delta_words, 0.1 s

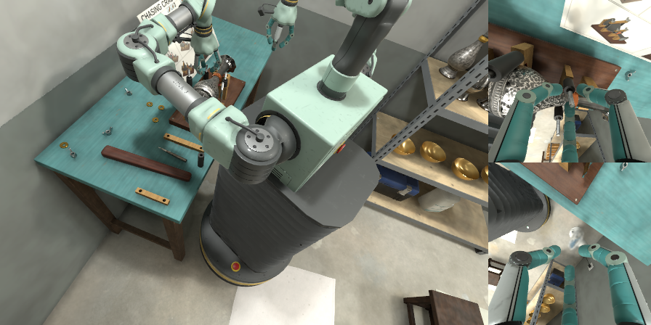R 217 492 893, 0 100 1, 29 -1 96, 34, tips 0 -25 146, 22 12 146, -22 12 146. L -41 583 797, 9 99 10, -48 -4 88, 27, tips 0 21 146, 18 -11 146, -19 -11 146. Base. Camera 1522, 15 83 54, 98 -18 0

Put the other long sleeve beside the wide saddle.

R left 41 near 46 ccw 6 open 1t500499500i501500500m500500500 L left 4 up 53 near 7 tipaway 0 open 1t500500500i500500500m500500500 B500500500
